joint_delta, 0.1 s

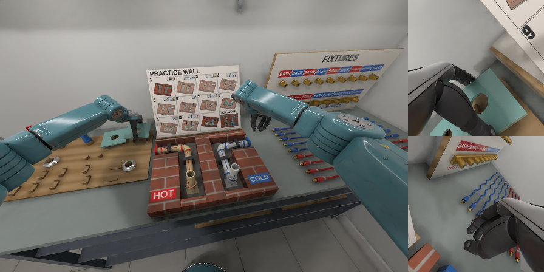R joints 89 15 -84 52 45 -102 107, 646 -251 98, -1 -3 -100, 28 -96 2, 11, tips 16 34 124, 24 60 125, 7 60 125. L joints 80 42 -76 69 52 -57 45, 674 328 66, 3 0 -100, -98 -17 -3, 96, tips 15 15 122, 21 -108 123, 4 -108 125. Torso joints 297. Base. Head 0 43. Camera 155 0 508, 73 0 -68, 0 -100 0

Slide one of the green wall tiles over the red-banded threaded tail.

R500500500500500500500501t500500500i500500500m500499500 L543511522524526439479492t500488503i500508503m500503501
